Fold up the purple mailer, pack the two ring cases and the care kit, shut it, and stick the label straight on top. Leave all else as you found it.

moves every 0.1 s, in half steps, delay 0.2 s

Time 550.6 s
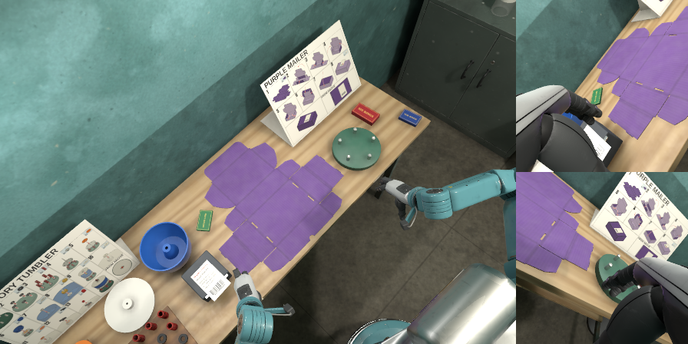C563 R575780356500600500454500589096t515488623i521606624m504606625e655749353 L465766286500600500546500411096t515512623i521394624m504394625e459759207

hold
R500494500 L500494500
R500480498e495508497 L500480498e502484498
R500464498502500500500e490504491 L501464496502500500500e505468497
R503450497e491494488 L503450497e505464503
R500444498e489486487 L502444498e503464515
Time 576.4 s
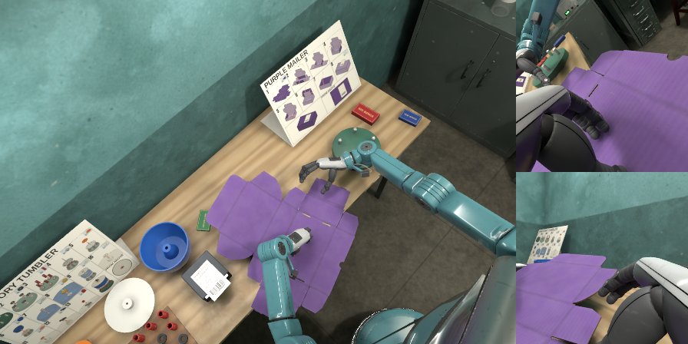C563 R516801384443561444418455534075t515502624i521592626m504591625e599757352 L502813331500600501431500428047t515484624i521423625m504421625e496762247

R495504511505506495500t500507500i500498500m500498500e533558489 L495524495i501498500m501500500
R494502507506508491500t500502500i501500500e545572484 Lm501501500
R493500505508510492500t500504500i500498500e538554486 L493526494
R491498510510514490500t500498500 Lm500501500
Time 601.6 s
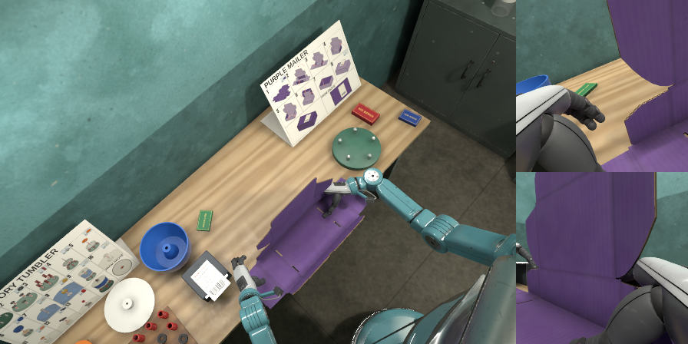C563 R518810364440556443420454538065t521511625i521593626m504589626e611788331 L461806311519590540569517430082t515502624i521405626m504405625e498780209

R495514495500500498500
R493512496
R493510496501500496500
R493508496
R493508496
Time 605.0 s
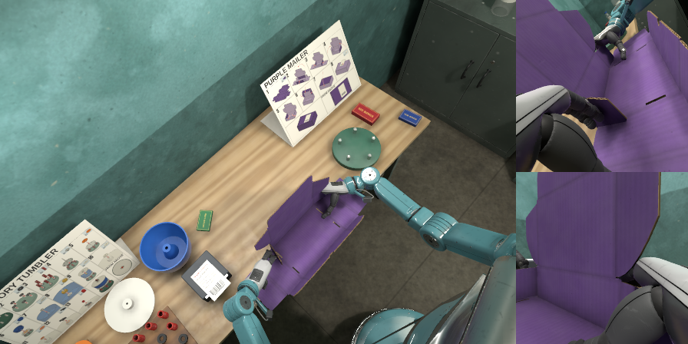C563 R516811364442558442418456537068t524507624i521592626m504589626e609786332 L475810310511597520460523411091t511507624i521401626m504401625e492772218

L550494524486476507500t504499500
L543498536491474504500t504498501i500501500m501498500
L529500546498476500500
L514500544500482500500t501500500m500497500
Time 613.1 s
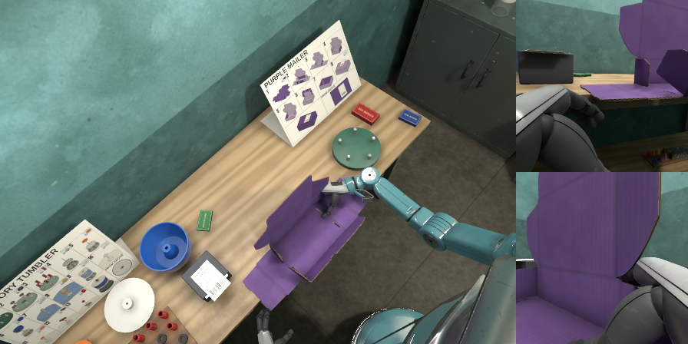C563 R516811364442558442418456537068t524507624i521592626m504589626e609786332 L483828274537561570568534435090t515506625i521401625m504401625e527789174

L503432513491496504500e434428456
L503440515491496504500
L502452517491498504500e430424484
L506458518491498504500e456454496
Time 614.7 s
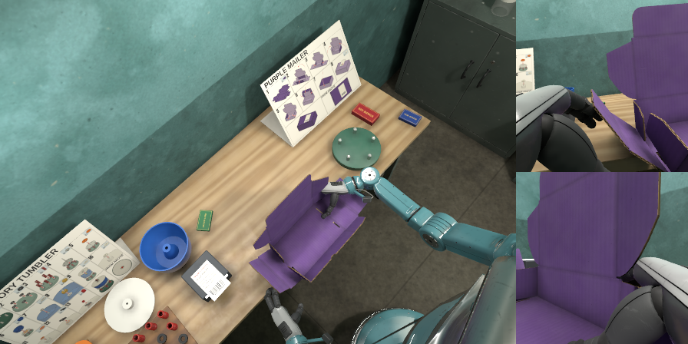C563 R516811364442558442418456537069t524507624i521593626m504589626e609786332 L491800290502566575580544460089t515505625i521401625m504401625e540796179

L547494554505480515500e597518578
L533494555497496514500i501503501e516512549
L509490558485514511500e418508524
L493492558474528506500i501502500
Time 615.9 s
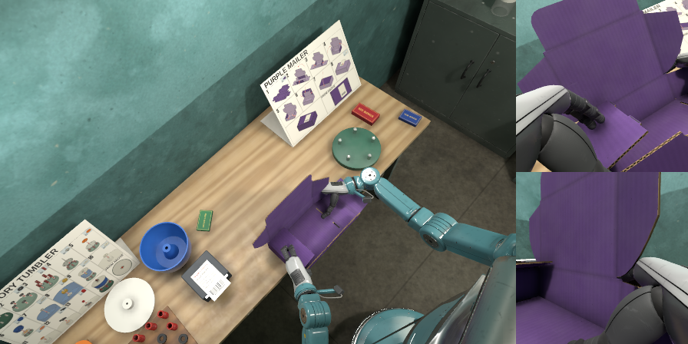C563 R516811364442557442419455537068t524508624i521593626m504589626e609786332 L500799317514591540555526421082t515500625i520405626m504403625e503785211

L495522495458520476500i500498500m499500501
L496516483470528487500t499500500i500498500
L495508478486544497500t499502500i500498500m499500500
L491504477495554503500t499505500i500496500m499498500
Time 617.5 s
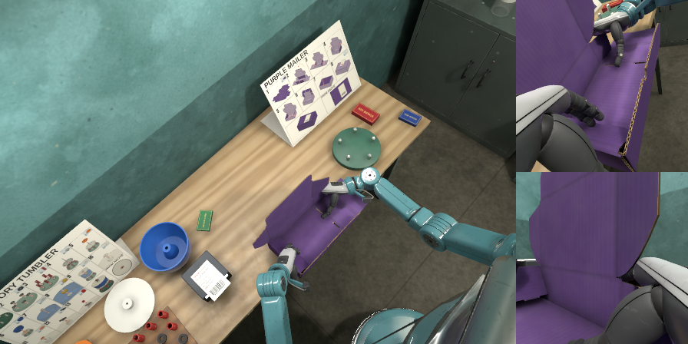C563 R516811364442558442419455537068t524508624i521593626m504589626e609787332 L498804311525596490496491400088t515504625i521402626m504400626e493773223

L492506508508520512500t500485501i500509501m500506500
L492504508508520512500t500498500i500501500m499502500
L492504508507522514500t500509499i500494499m499498500
L492504508507522514500m499498500
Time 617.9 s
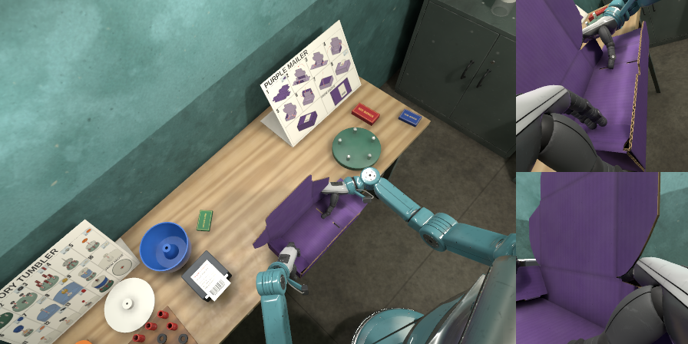C563 R516811364442558442419455537068t524508624i521593626m504589626e609787332 L496805313516598493483496402066t515488626i521411627m505404625e493772224

L494506509508520512500
L493506511511520513500
L491506512517520516500
L489506512520520519500
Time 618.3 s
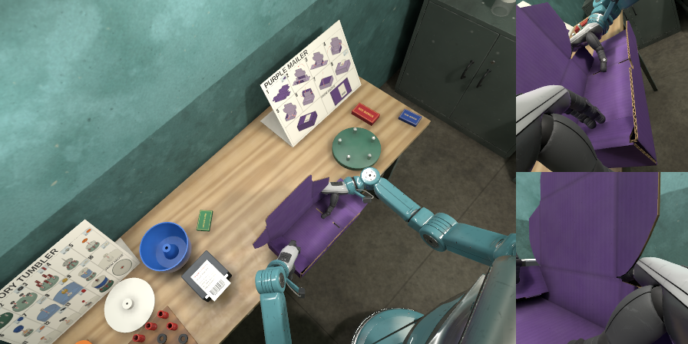C563 R516811364442558442419455537068t524508624i521593626m504589626e609787332 L494805315504600500466501406078t515497626i521405626m504402625e493772225

L489506512522520519500
L489506514522522519500t500498500i500502500m500502500
L489506514523522517500
L489506514523520517500m500502500
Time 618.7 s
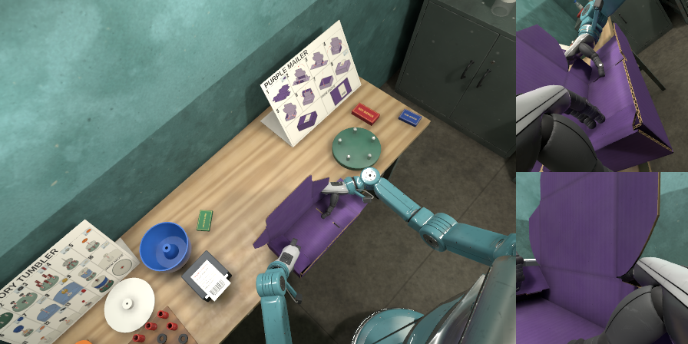C563 R516811364442558442419455537068t524508624i521593626m504589626e609787332 L492806318491598516451510413077t515496626i521406626m504403625e493773223

L487508513522520519500t500498500i500502500m500502500
L487508513522520519500m500502500
L487508511522520519500i500502500
L488508509519514523500t500499500i500502500m500502500
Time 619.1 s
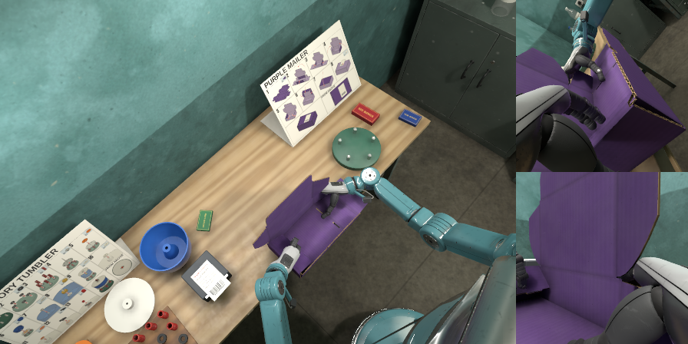C563 R516811364442558442419455537068t524508624i521593626m504589626e609787332 L489807322482592534437516424073t516494626i521407626m504405625e494775220

L488508508517506526500i500503500
L490508506514500528500t500498499
L488508506514498530500m500501500
L488508506512498529500t500498499i500503500m500502500
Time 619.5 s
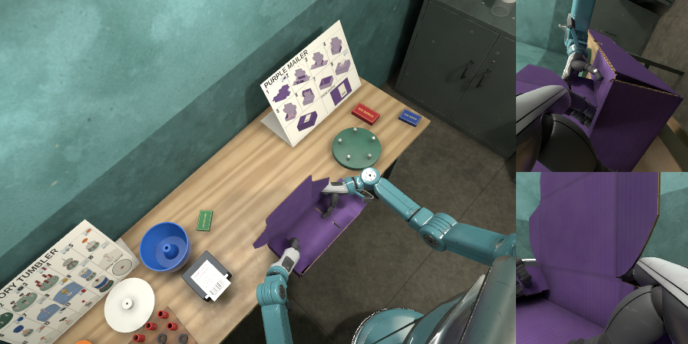C563 R516811364442558442419455537068t524508624i521593626m504589626e610787332 L486808323467583546431513428070t516493625i521408626m504407625e496777217

L488508506512498529500t500497500i500505500m500504500
L491508504510498527500t500496500i500506500m500504500
L489508502507498522500t500496500i500506500m500504500
L489506502504500517500t500496500i500506500m500503500
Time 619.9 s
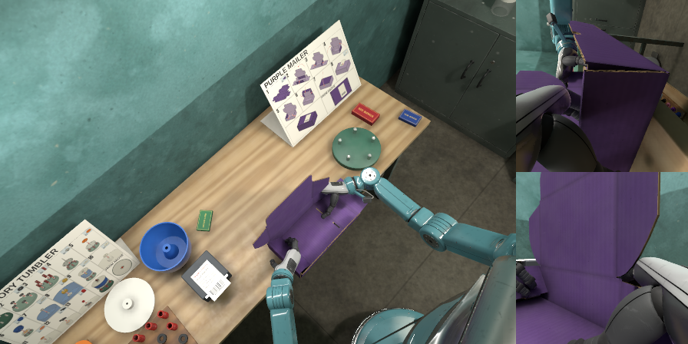C563 R516811364442558442419455537068t524508624i521593626m504589626e609787332 L484809325451571552430505428064t516489625i521411625m504411625e497779214

L489506504503500515500t500496500i500507500m500504500
L491502502502500509500t500496500
Lt500496500i499507500m500504500
L496498501t500496500i499507500m500504500
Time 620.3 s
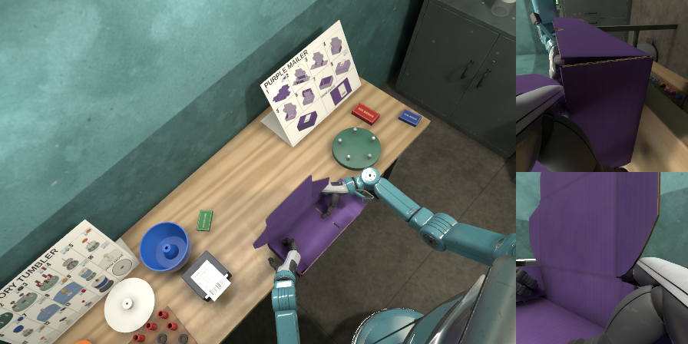C563 R516811364442558442419455537068t524508624i521593626m504589626e609787332 L482809325446565553430500429055t516485625i522414625m504415625e498780213

L498496502500498500500t500495499i500509500m500504500
L498494500t500494499i500509500m500504500
L498494500t500493498i500510499m500505499
L498496500t500493499i500511499m500505499
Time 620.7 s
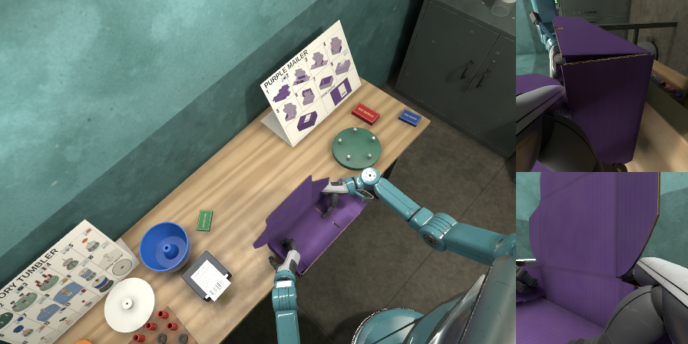C563 R516811364442558442419455537068t524508624i521593626m504589626e609787332 L482808325445565553431500428044t516479624i521419626m504420625e498780213

L498496500t500492499i500511499m500505499
L498496500t500493499i500511499m500505500
L498496500t500492499i500511499m500505500
Lt500492498i499511498m500505499
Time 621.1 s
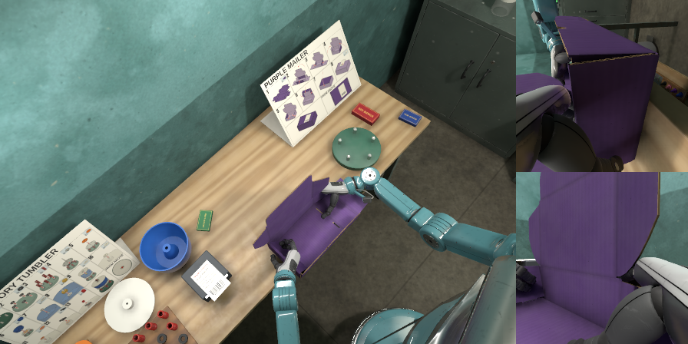C563 R516811364442558442419455537068t524508624i521593626m504589626e609787332 L482807325445565553431500428030t516471623i521425625m504425624e498780213

Lt500492498i499512497m500506499
Lt501492498i499512497m500505499
Lt501492498m500505500
Lt501491497i500510498
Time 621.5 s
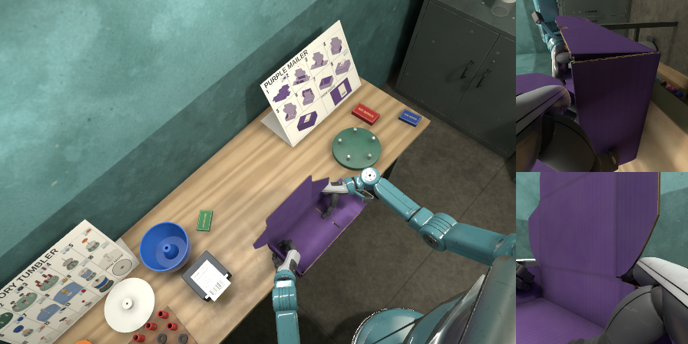C563 R516811364442558442419455537068t524508624i521593626m504589626e609787332 L482807325445565553431500428017t516465622i521432624m505432623e498780213

Lm500503500
Lt500492498
L498500502t500489497i500512497m500503499
Lt501486495i500514496m500503499
L498500500503500497500
L496502499508500494500t501483494i499517496m500505499
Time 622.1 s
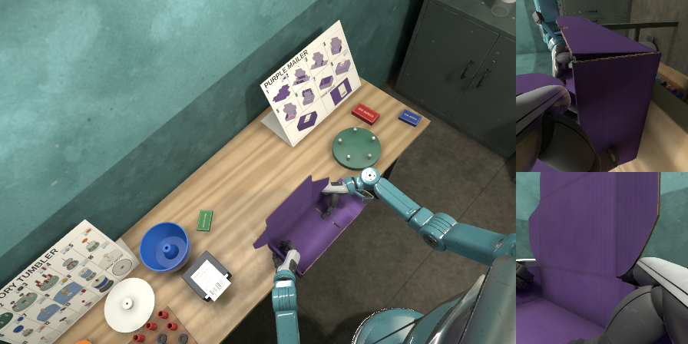C563 R516811364442558442419455537068t524508624i521593626m504589626e609787332 L482807325445565553431500428015t516464622i521433625m505435624e498780213

L497502497510500490500t501482493i499517495m500506498
L495502497513500489500t501483493
L495502497513500489500t502481492i499519494m500507498
L493502496511500488500t502480491
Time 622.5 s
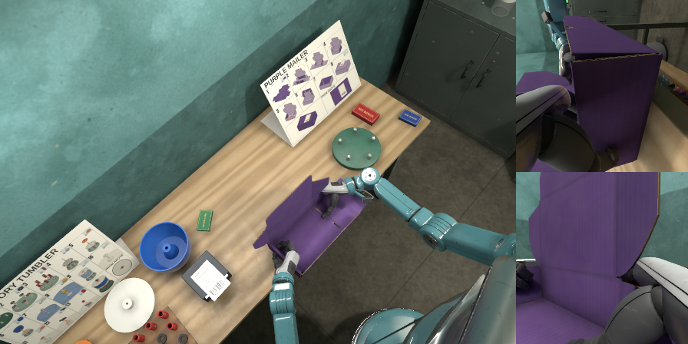C563 R516811364442558442419455537068t524508624i521593626m504589626e609787332 L482807325450564558431510429014t515463622i522433625m504435624e498780211

L493502496509500490500t503478491i498521493m500509497
L493502496508500492500i498522492m500511496
R500516498 Lt504477490
L494500499
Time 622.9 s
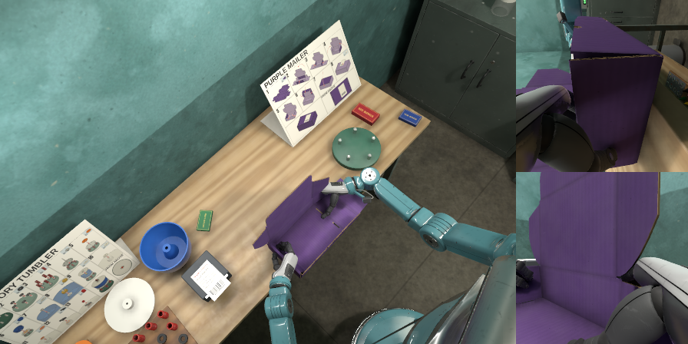C563 R516811364442558442419455537068t524508624i521593626m504589626e609787332 L482807324455564562432520430012t514461622i521434625m504435625e498780208

L496500499500498500500
Lt505478490m501512495
hold
hold
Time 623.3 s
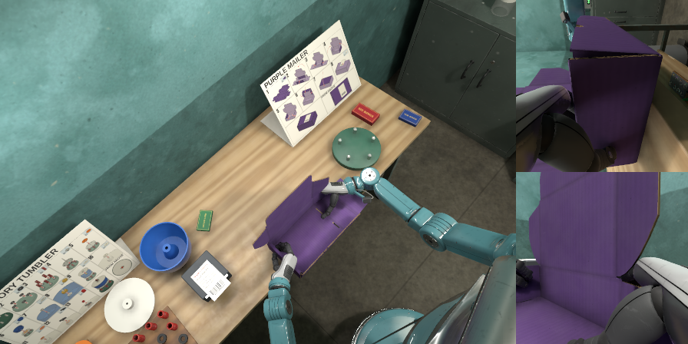C563 R516811364442558442419455537068t524508624i521593626m504589626e609787332 L481807324455563563432521430009t515460621i520437625m504436624e498780208

hold
Lt504479490m500512496
hold
L500502502497500503500
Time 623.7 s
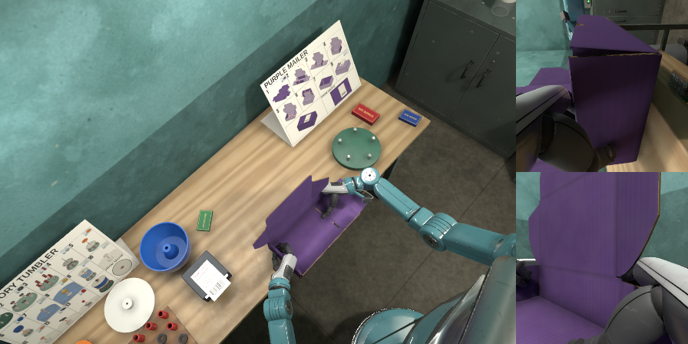C563 R516811364442558442419455537068t524508624i521593626m504589626e609786332 L481807324454564562432521430004t515458621i520441624m505438624e498780208

L502504509482502516500
L504508511471504528500
L502508511479502522500
Lt504477489i500515495m500509496
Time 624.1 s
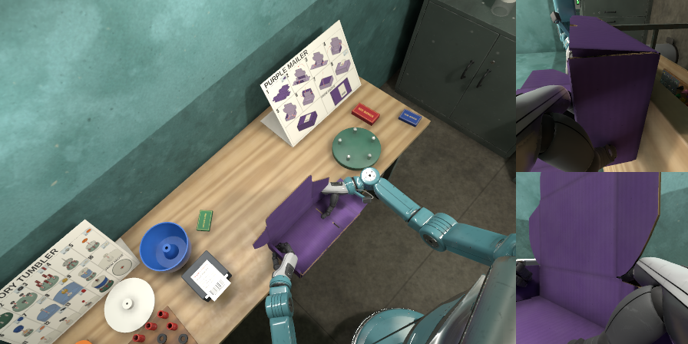C563 R516811364442558442419455537068t524508624i521593626m504589626e609786332 L481807324448564556430505429004t516459622i520441624m505440624e497779211

hold
hold
hold
L499514504t502483492i500510496m500506497
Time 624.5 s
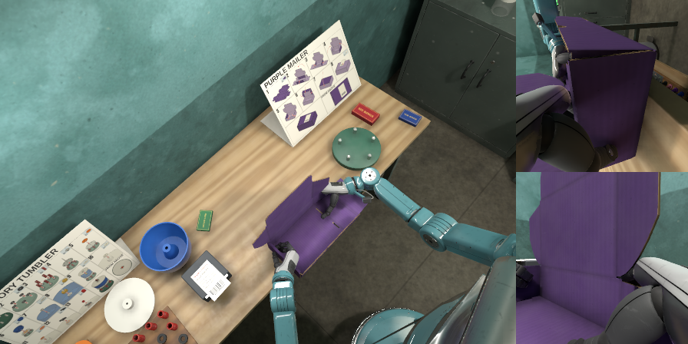C563 R516811364442557442419455537067t524508624i521593626m504589626e609786332 L481807325446564554429500429004t516460622i521442624m505441624e497779213

L499522504t501487495i500507498m500504498
L501530504t501490497i500504499m500503499
L500534502t501492497i500502499m500502499
L499532504t503493498i500501499m500501499
L502526502t503494499
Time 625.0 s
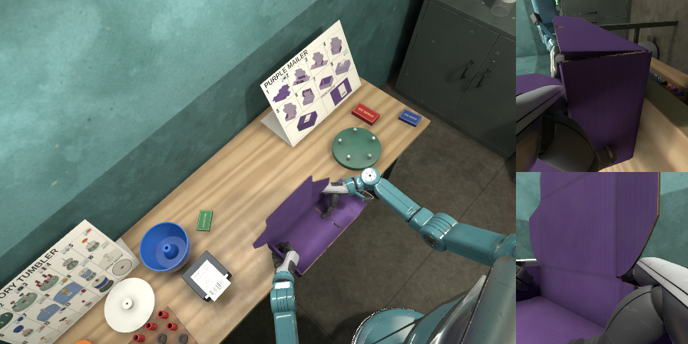C563 R516811364442557442419455537067t524509624i521593626m504589626e609786332 L481809325446564555430501429005t514461622i521441624m504441623e498780213

L502530502t504495499i500500501m500501500
L500532500i500499501
L500530500t502495498i500503499m500499501
R498518498 Lt502494499i500505499m500500501
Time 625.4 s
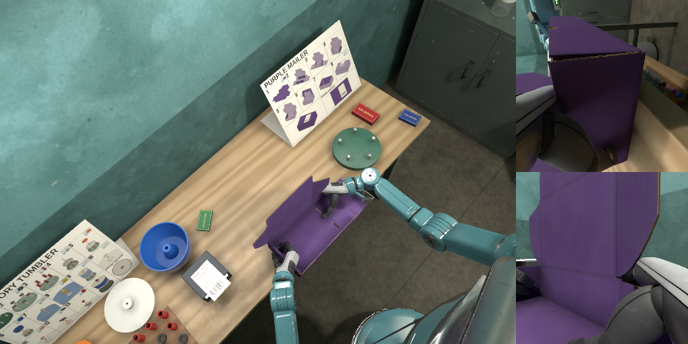C563 R516811364442557443419455537067t524509624i521593626m504589626e609786332 L481811325446565554430501429007t514462623i521441625m504441623e498780213

L500528500i500504499
hold
Lt502493498i500504499m500502500
L498524500499502504500t502495498i500502499m500501500
L500518500497502503500t500499500i500501500
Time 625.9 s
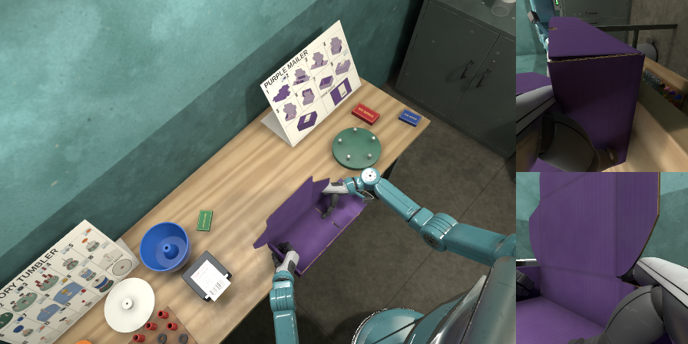C563 R516811364442557443419455537067t524509624i521593626m504589626e609786332 L481811325447566554430501429006t514463624i521442624m504441624e498780213

L500508498498504502500t500501500i500499500m500499500
L503496495496504499500i500499500m500498500
L506480491493502494500t501501500i500498500m500497500
R500516498 L513456487485502486500t500502500i500498500m500497500
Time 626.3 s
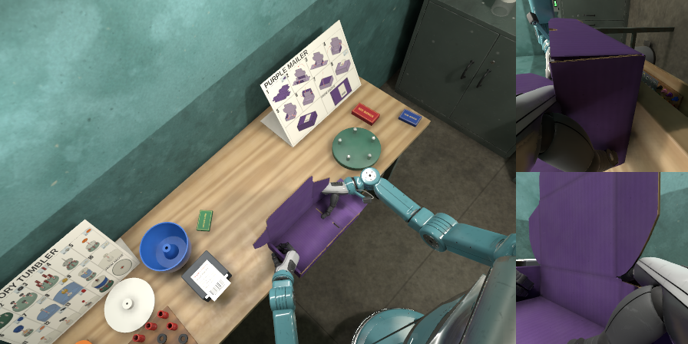C563 R516811364442558442419455537067t524509624i521593626m504589626e609787332 L482811325449568552428500430009t513464624i521441625m504441624e496778214

L518440484476500478500t500502500i500498500m500497500
L515438489464500467500t500505500i500497500m500497500
L513442499458500460500t501505500i500497500
L512454509458500458500t501506501i500495501m500497501
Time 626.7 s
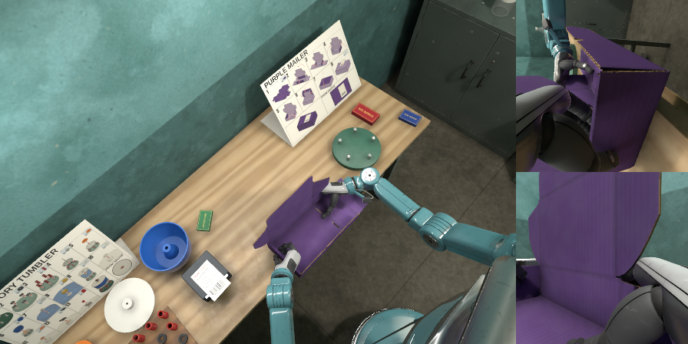C563 R516811364442558442419455537067t524509624i521592626m504589626e609786332 L485800321460583540428499431015t513467624i521438625m504436624e492772218

L515472514463498463500m500497501
L517488516473498473500t501506500i500494500m500495500
L518500521482498481500t501503500i500498500m500498500
L517508522485498484500t501506500i500494500m500495500
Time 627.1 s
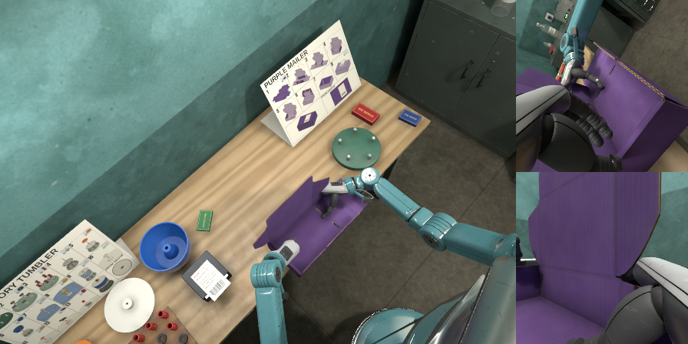C563 R516811364442558442419455537067t524509624i521592626m504589626e609786332 L489794322482597518428499430024t514473625i521434626m504433625e490764232

L517514524485498486500t500503500i500498500m500498500
L517516522485498486500t500506500i500494500m500494500
L515520522485496486500t500502500i500498500m500498500
L514528520487496487500t500505500i500495500m500494500
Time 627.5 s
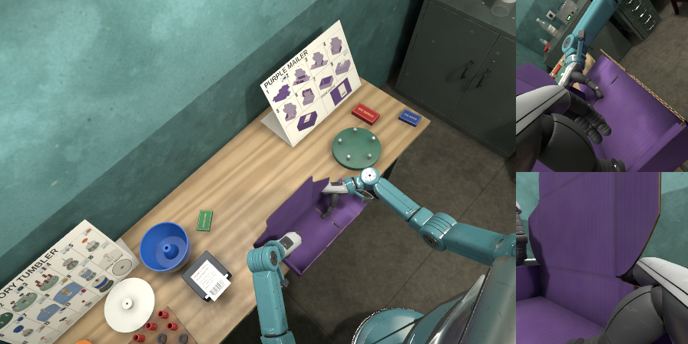C563 R516811364442558442419455537067t524509624i521592626m504589626e609786332 L493795326493600506429499430034t515478624i521429625m504429625e492761242

L514540518490498490500
L511556513i500497500m500497500
L506566508
L503562503
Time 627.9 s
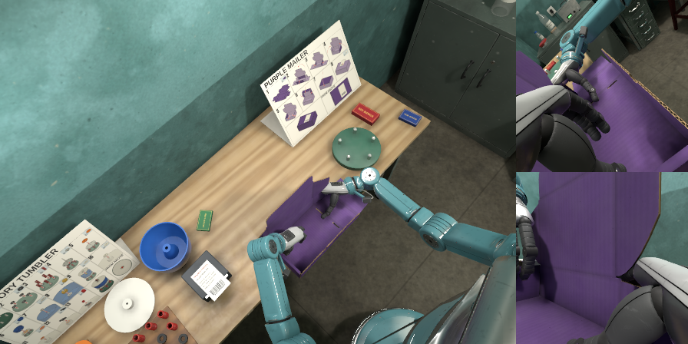C563 R516811364442558442419455537067t524509624i521592626m504589626e609786332 L497802329501600498430499428044t515483624i521424625m504423625e497762248

L500548502
L500538500
L500530500
hold
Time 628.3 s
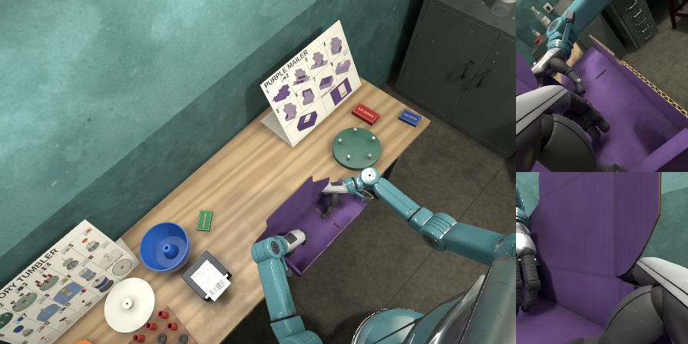C563 R516811364442558442419455537067t524509624i521592626m504589626e609786332 L498813329501600498430499428045t515483624i521423625m504423625e499765249

L498524498i500498500
Lm500498501
hold
Li499497501
L498526498
Li499496501m500497501
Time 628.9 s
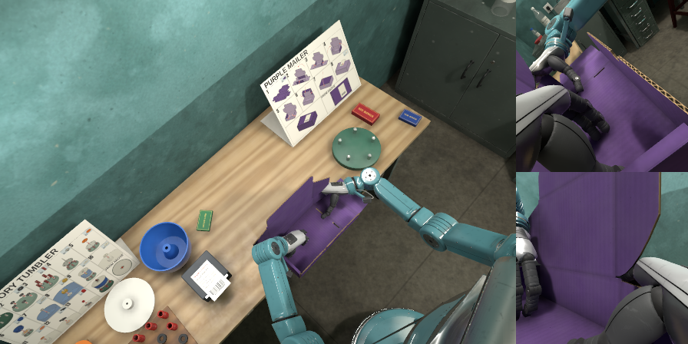C563 R516811364442558442419455537067t524509624i521592626m504589626e609786332 L498814330501600499430500428045t515484624i521424625m504424625e499765249

L498528498
Lm500497502
Li499495501m499496502
hold
R498518498
Lt500499500i499494500
hold
R500514500 Lt500498500i500493500m500495501
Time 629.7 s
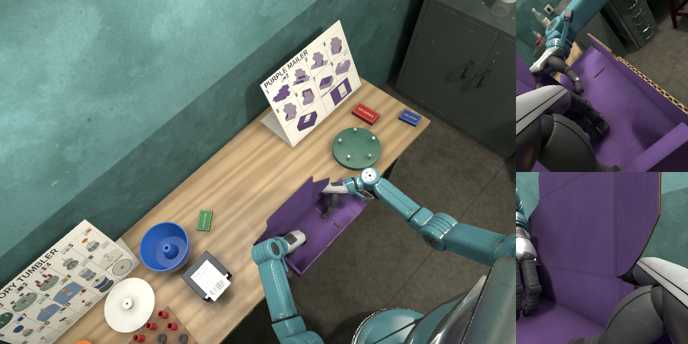C563 R516811364442558442419455537067t524509624i521592626m504589626e609786332 L498813330501600499430500429045t515484624i521425625m504424625e499765249

R503500505i500499500 Lm500495502
R507486514502502500500i500498500m500501500 Lm500494502
R520480531500506498500 Lt500498501i500496501
R532478548499508496500t497497500i500498500
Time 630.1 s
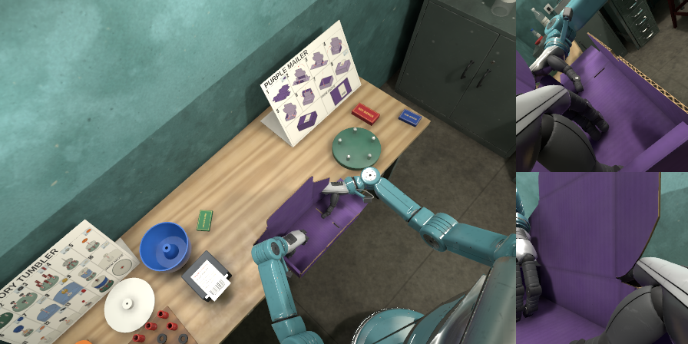C563 R517809365442558443419455538070t517505624i521591626m504590626e610787332 L498814330501600499430500429046t515484624i521422625m505424625e499765249

R541480563497510495500i500499500 Lm499494502
R549480573500514492500t500502500i500498500m500498500
R553482572506526483500t500504500m500499500e555508519 Li500497500
R551480563513538472500t500512500i500494500m500496499 Lt499499500
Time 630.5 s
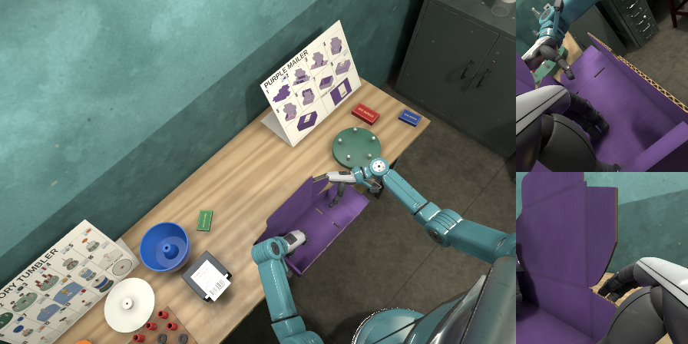C563 R527804379440561449420460545069t515505624i521589626m504589626e616786337 L498813330501600499430500428046t516483625i521422626m504423625e499765249

R536466541517542463500t500503500i500496500m500496500
R514446522516540456500t500506500i500496500m500497500 L498526498m499494502
R492432500515536454500t501516498i500489499m500493499 Li500498501
R476428486512532458500t500501500i500499500m500499500e455474516 L498528498
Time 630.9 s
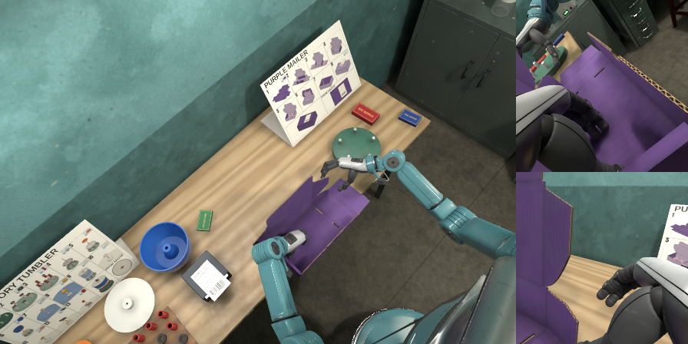C563 R534798386446579470426473561059t515511624i521585626m504585625e627788339 L498813330501600499430500428046t516483625i521422625m504423625e499765249

R460440468508520473500t500508499i500492500m500494500 Lt499499499i500498500
R446456459502508490500t499491500i500503500m500500501 Li500498500
R441472470
R443484489m500502500e463474510 Lt498499500i500499500
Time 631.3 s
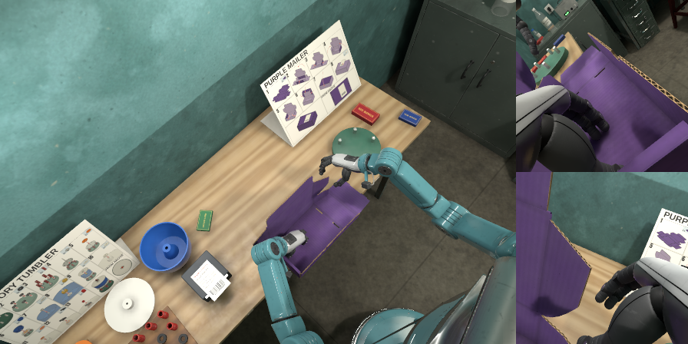C563 R527785381460590483432483571045t515519624i521578625m504580625e617784340 L498813330501600499430500428047t516484624i521422626m504423625e499765249

R447494515i500502500e474466523
R454502532e474462525 Lm499494502
R454504541e474460525
R456504539t501501501e474458525 Li500499500
